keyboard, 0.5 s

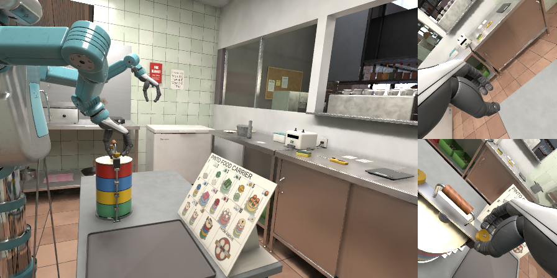R -334 222 904, -1 100 -1, 87 1 49, 28, tips 16 25 124, 24 67 125, 6 68 125. L -314 21 1357, 0 100 0, -90 0 -44, 28, tips 15 -25 125, 21 -68 126, 4 -69 125. Base. Camera 1279, 1 16 99, 100 -6 0

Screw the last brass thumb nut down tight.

R> s1 q41 x21 thumb 0 6 0 index 0 -4 1 middle 0 -3 0
